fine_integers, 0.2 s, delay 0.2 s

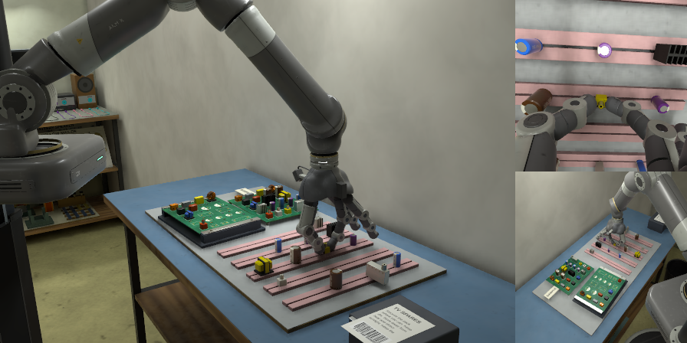R 658 77 843, 2 1 -100, 83 56 2, 10, tips 0 -18 176, 30 112 167, 0 15 178, -30 112 167. Base. Camera 580 -985 1301, -6 96 -27, 100 5 -3
65819,7662,84267,14705,27631,259,983,0,-1776,17556,3034,11202,16654,0,1537,17751,-3034,11221,16668,0,0,0

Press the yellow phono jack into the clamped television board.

64820,8212,88187,14706,27631,259,0,0,-803,17173,3034,9923,17441,0,159,17227,-3034,9897,17488,-11,1,-3
